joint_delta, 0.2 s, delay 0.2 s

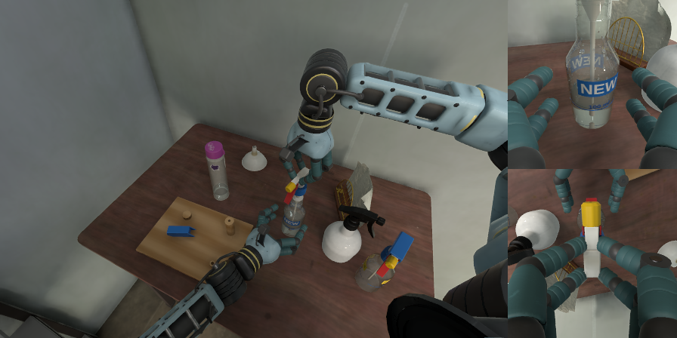R joints 90 69 -83 119 -87 96 -156, 414 -271 242, 1 0 -100, 90 43 1, 6, tips 18 -11 130, 19 11 130, -19 13 130, -19 -13 130. L joints 20 3 -70 79 -14 -4 125, 398 -241 73, 42 -89 -17, -90 -43 0, 76, tips 18 46 131, 19 -46 131, -19 -45 131, -19 45 131. Torso joints 707. Base. Head -23 47. Camera 126 -33 639, 63 -26 -73, -39 -92 0

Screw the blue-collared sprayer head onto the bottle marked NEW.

R500499500500500500501494t499524487i503462471m502456459r502544459 L516441507419501520492500t500500500i500500500m500500500r500500500 B500500500
